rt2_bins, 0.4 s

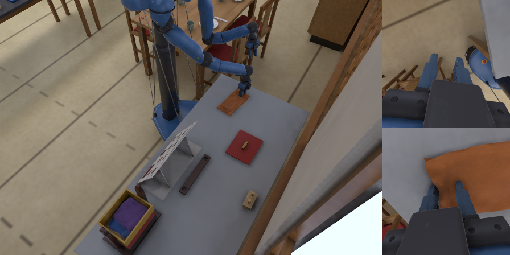R 491 120 13, 0 -2 -100, -13 -99 2, 33. L 426 354 176, 21 0 -98, -49 -87 -11, 30. Base. Camera 957 -1233 1531, -33 48 -82, 83 56 0

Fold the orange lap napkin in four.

0 128 124 128 127 129 128 189 128 128 128 128 128 128 173 128 128 128
